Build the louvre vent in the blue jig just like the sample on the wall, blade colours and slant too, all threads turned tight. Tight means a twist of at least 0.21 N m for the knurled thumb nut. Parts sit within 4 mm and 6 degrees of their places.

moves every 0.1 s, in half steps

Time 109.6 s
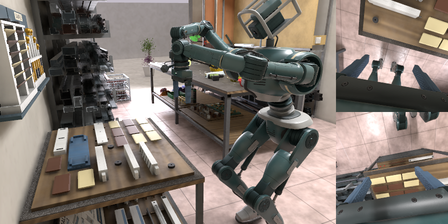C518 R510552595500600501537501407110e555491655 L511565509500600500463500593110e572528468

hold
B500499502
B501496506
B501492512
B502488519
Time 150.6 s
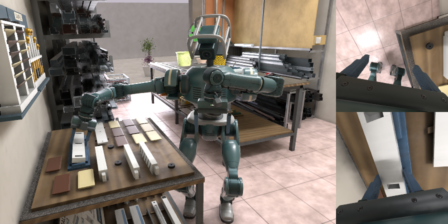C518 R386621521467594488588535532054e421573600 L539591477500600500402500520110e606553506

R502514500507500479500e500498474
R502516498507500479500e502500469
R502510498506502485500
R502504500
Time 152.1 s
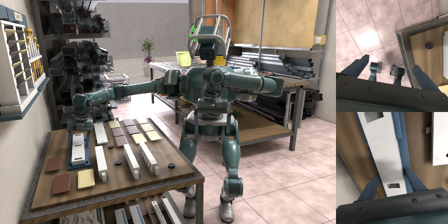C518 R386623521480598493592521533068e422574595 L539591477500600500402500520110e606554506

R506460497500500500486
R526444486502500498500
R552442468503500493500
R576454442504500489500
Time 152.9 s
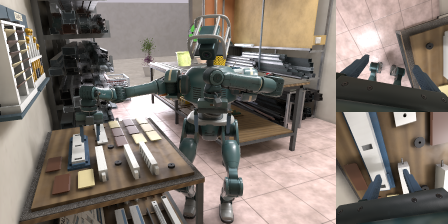C518 R410609500492600498594508534054e428573572 L539591477500600500402500520110e606554506

R578498401504500487500
R561498422502500490500
R541498447501500494500
R519500475
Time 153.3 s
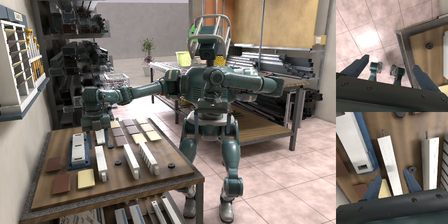C518 R423608483499600500594500534054e439570555 L539591477500600500402500520110e606554506

hold
hold
R499518496500500502500
R499538490501500504500
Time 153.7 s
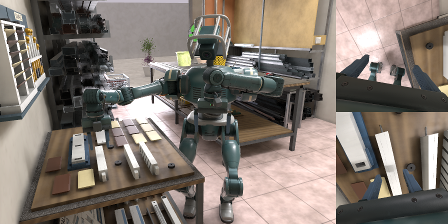C518 R424609482499600500594501534054e440571554 L539591477500600500402500520110e606554506

R499556492501500504500
R497560496
R498552498
R498538498
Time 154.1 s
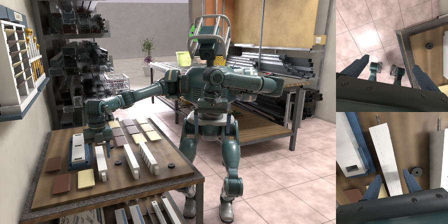C518 R423621481497600501594502534054e440575553 L539591477500600500402500520110e606554506

R498518500
hold
R500500500
R500500500500500502465
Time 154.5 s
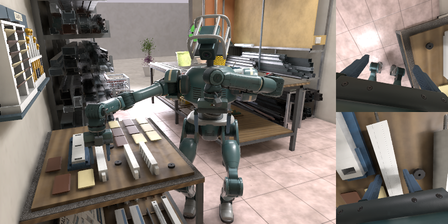C518 R423623481497600500594502534054e440576554 L539591477500600500402500520110e606554506

hold
R500500500500500500500
hold
hold
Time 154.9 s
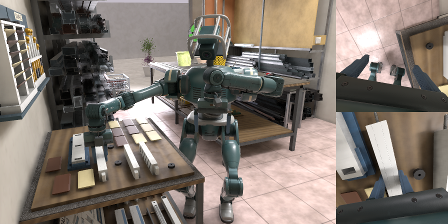C518 R423623481497600501594503534032e440576554 L539591477500600500402500520110e606554506

hold
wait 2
R500480500
R502458500500498500500
R507434503500488500500
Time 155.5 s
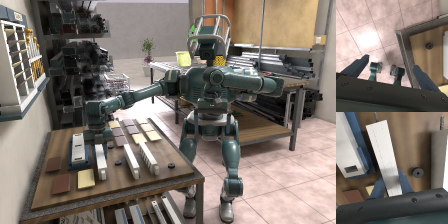C518 R423620481497600501594503534032e440575553 L539591477500600500402500520110e606554506

R513426506500472500500
R520440511500452500500
R526462514500434500500
R531476516502424500500
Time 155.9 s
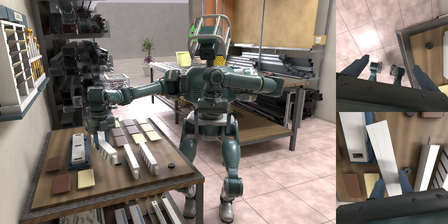C518 R427608483497600500578502562032e438571555 L539591477500600500402500520110e606554506

R531478516502424500500
R533478515502424500500
R529478518502424500500
R531478518502424500500e487482518
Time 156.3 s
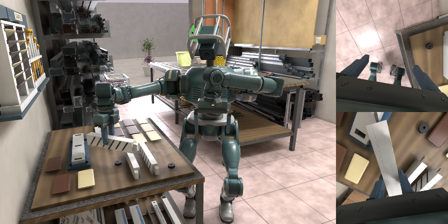C518 R434604486497600500534501594032e436570558 L539591477500600500402500520110e606554506

R531478518502424500500e486478516
R531478518502424500500e488478516 Le500498500
R531480518502424500500e490480516 Le500498500
R531480518502424500500e492484515
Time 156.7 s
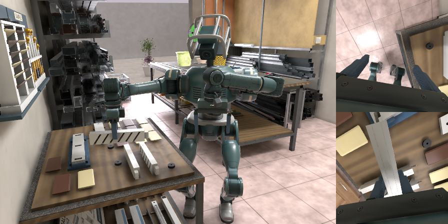C518 R440600490497600501480499598032e434565562 L539591477500600500402500520110e606553506

R533480519502424500500e492480515
R533482519502424500500e494480511
R531480520502422500500e494482513
R533482519502422500500e496480511
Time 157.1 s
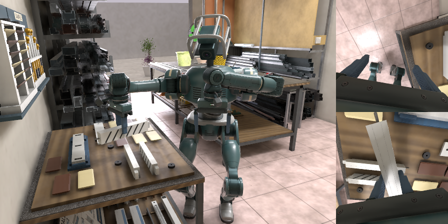C518 R447596494497600501431497572032e432562564 L539591477500600500402500520110e606553506

R533484519502424500500e496480511
R533484519502424500500
R533484519502424500500e497486508
R533484519502424500500e498482510
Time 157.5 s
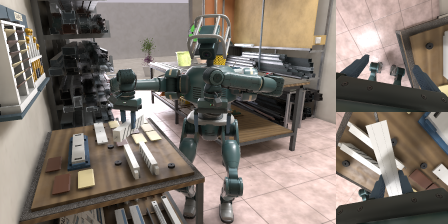C518 R454593498497600501403497525032e431558566 L539591477500600500402500520110e606553506

R533484519502424500500e498482510
R533484521502424500500
R533486521502424500500e499484506
R533486521502424500500e499480508
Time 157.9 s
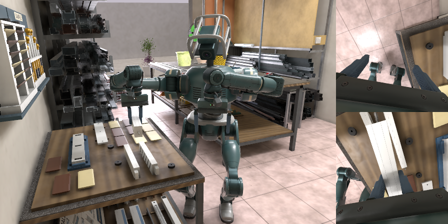C518 R461590503497600500404497471032e431555568 L539591477500600500402500520110e606553506

R533486521502422500500
R533488521502424500500
R533488521502424500500e501488504
R533488521502424500500e503482504
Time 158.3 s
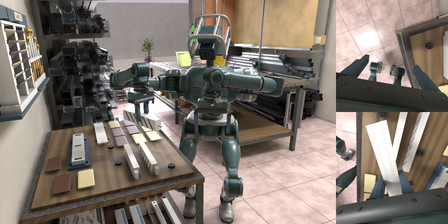C518 R468587507497600500434498425032e431552569 L539591477500600500402500520110e606553506

R533488521502424500500e502486502
R534490523502424502500
R534490523502424502500
R534490523504422499500e504486499
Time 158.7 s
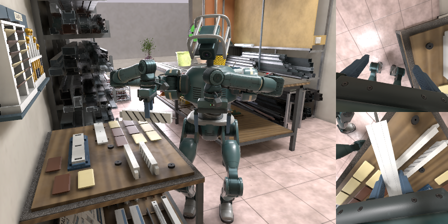C518 R475585512496600500484499401032e432551568 L539591477500600500402500520110e606553506

R533490521504424499500e504480501
R536490523502424500500e506486497
R536492523502424500500e505496493
R534492523502424500500e507496491
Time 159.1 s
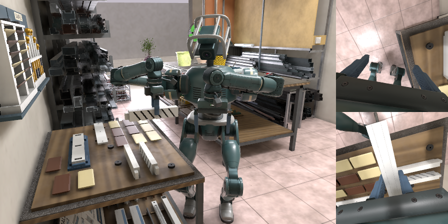C518 R482584516497600500538501408032e433548568 L539591477500600500402500520110e606553506

R534492523502424500500e506486497
R534492523502424500500e508482497
R536492523502424500500e507488493
R536494523502424500500e508496489
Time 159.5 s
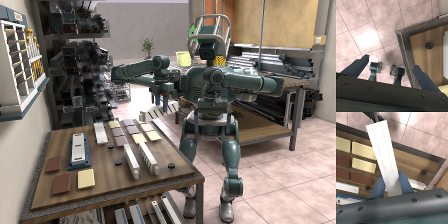C518 R489582521497600500581503441032e434546567 L539591477500600500402500520110e606553506

R536494523502424500500e508498487
R534494523502424500500e510500484
R534494523502424500500e512488488
R534496523502426502500e511478494
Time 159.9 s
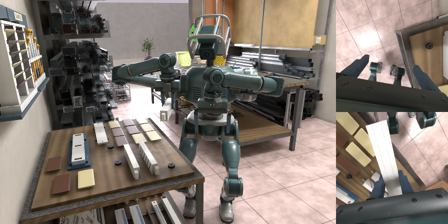C518 R496581526497600500600503493032e436545564 L539591477500600500402500520110e606553506

R530494522502432500500
R518496515502458500500
R507498505500484500500
hold
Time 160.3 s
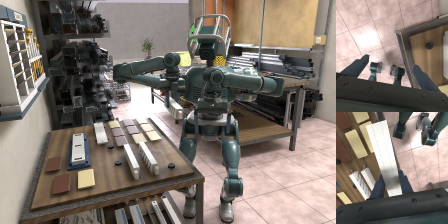C518 R500581529497600501597503525032e437543563 L539591477500600500402500520110e606553506

hold
R505500503500490500500
R509498505500482500500
R507498505500484500500
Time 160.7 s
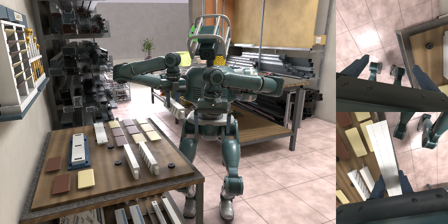C518 R501581530497600500595503531032e438543562 L539591477500600500402500520110e606553506

hold
hold
hold
B500501497
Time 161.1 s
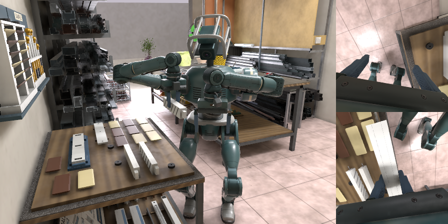C518 R501581530497600500594503534032e438543562 L539591477500600500402500520110e606553506

B499504486
B498508471
B496512456
B496515444
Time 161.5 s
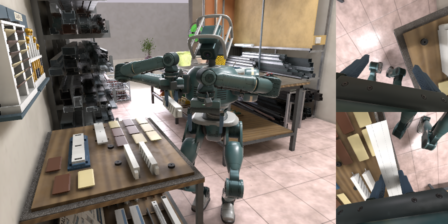C518 R498581536497600501597503525032e438543571 L531591480500600500404500529110e602553503

B495518434
B495520427
B495520424
B495520425
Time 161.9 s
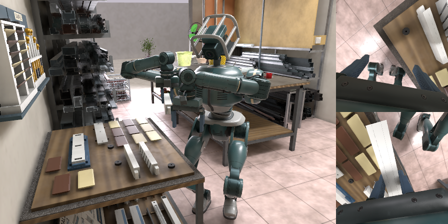C518 R493580550497600501600503504032e441543596 L513591488500600500412500548110e588553496

B495519429
B496517436
B496514446
B497511459
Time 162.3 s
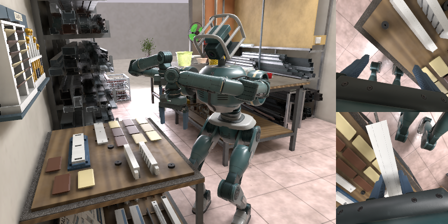C518 R492581562497600502599503486032e449543619 L500591498500600500422500563110e574553492

B498507473
B500503487
B502501490
B505501481
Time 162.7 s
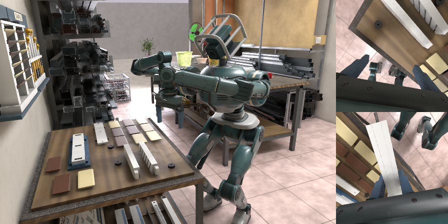C518 R491580565497600502598503482032e452543625 L496591501500600500425500566110e570553492

B509502465
B513502450
B516503438
B518503430
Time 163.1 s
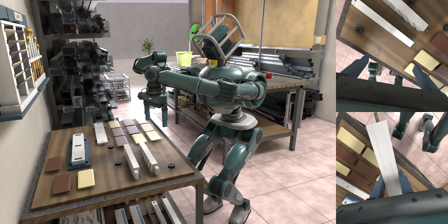C518 R483581574498600502594503467032e453543637 L479591509500600500436500577110e553553489

B520504426
B520504424
B519504426
B518503431
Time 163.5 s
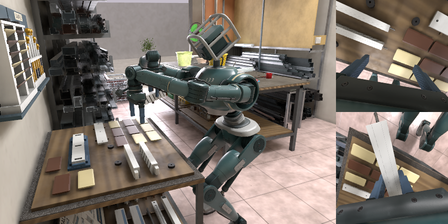C518 R475581588498600502585503448032e459543655 L457591526500600500454500589110e524553490

B516502440
B513502451
B509502465
B505501480
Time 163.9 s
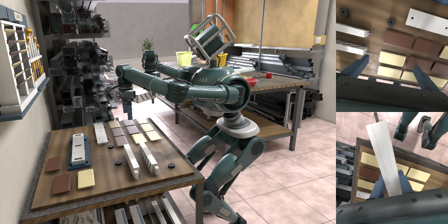C518 R471581597499600503578503437032e465543668 L445591538500600500466500594110e505553495

hold
hold
hold
hold
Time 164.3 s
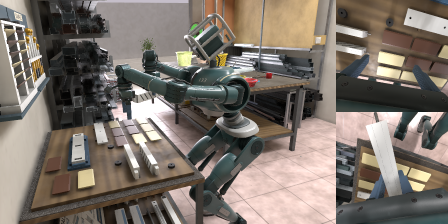C518 R471581597499600503577503437032e466543669 L445591538500600500466500594110e504553495

hold
R503498492501506492500 L505490495496498511460
R505498481503512479500 L510478488491496524460
R509496462507522463500 L517460477486492542460
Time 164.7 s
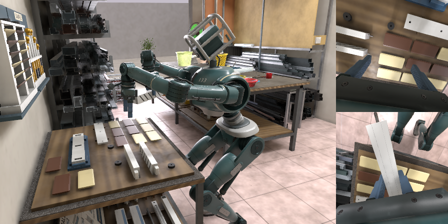C518 R471580595509600504573497432032e465543666 L446588537489599495465500594095e506552492

R509494448509532450500 L522444469480488558460
R503492439512538442500 L527432464476488568464
R497490436511540438500 L531426463474488573500
R491488437511540436500e481524440 L533424465474486573500
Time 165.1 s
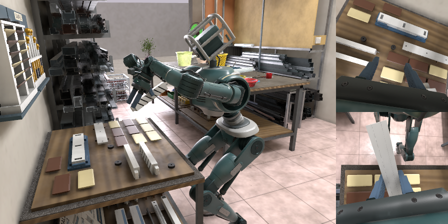C518 R472579582550586504546477414032e459547653 L452574529444580476457497590059e517545479

R486486435511540436500 L537422464474486573500
R478484436511540438500 L537420464472486571500
R472486435511540438500 L539420464472486571500
R467484438511540438500 L539420466474486571500e539456492
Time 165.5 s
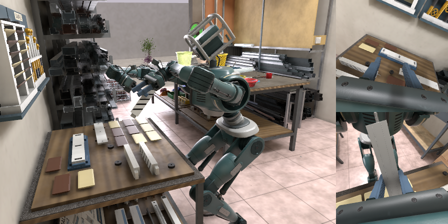C518 R467576569583555491507473404032e456554641 L460557522417536458451490587055e527538474

R463484439511540436500 L540424470477488566500e545438501
R457482440511542436500 L533440477481490551500e536440511
R453482440511542438500 L522462485487494534500e524456513
R449482443509540440500 L509482493e513476508
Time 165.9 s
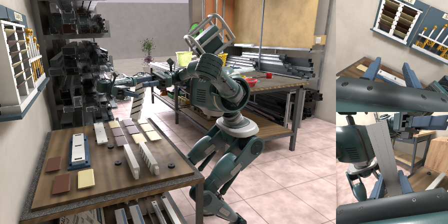C518 R458572556593516467469487406032e456565632 L466546517413502450451484585055e534527475

R452484446510536442500 L504492497499498504500
R460488459507528454500
R474492474504518471500 L500500500500500500500
R488494488502510488500
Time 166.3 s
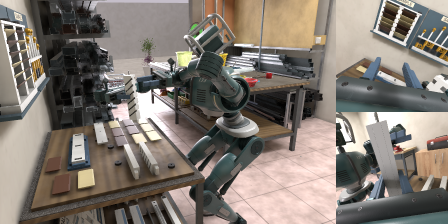C518 R451570548587492451451503413032e456572629 L466546517413501450451483585055e535526475

hold
hold
hold
L495510507499508494500e510494497
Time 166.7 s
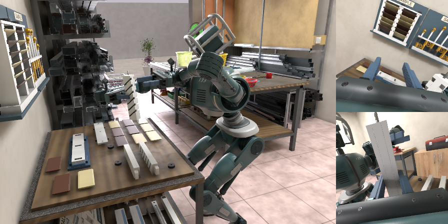C518 R451570548587492450451503413032e456572629 L466546517413502450451483586055e535526475

L492524517498520486500e520498487
L491542532494538475500
R500500500500500498500 L486560544493552465500
L485570551494562458500
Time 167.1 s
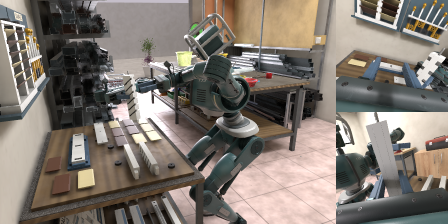C518 R451570548586492450451504413032e456572629 L463556524405519477475495597055e541529470

L488574554494564456500
L490574556494566456500
L492574556492566457500
L493572552492564459500e511502494
